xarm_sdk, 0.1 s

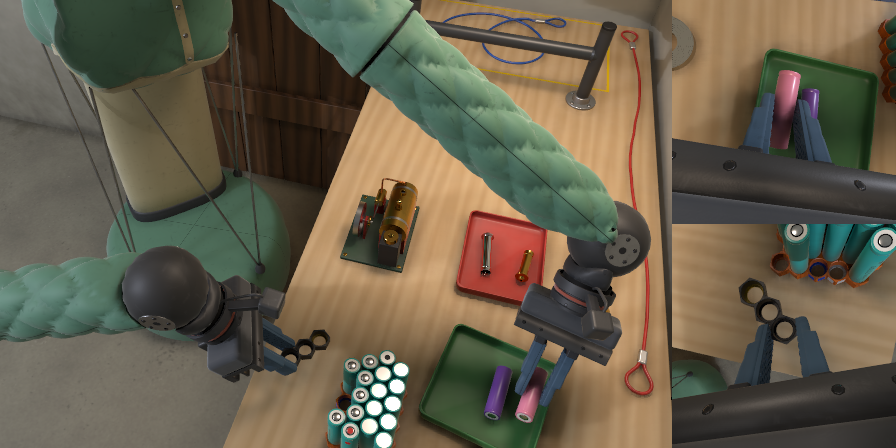R 823 -64 62, 21 51 -83, 92 -38 0, 24. L 1013 190 59, 30 -52 -80, -84 -54 3, 20. Camera 1182 -190 777, -56 31 -77, 48 88 0
right.set_servo_cartesian([822.7, -64.3, 62.1, -179.9, -33.5, 67.5])
right.set_gripper_position(183)
left.set_servo_cartesian([1012.6, 189.5, 59.3, 177.8, -36.6, -55.8])
left.set_gripper_position(156)

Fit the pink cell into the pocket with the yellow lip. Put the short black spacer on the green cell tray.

right.set_servo_cartesian([832.6, -37.5, 113.7, -177.1, -35.9, 71.1])
right.set_gripper_position(0)
left.set_servo_cartesian([1004.9, 202.4, 112.8, 168.7, -44.0, -41.5])
left.set_gripper_position(0)
